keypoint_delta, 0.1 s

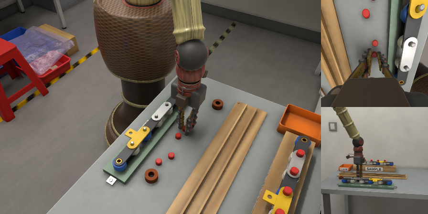R 72 679 577, 0 100 0, -84 -1 54, 17. Base. Camera 1481, -1 72 70, 100 1 0

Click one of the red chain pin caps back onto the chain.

R500498500492500504506500495 B500500500
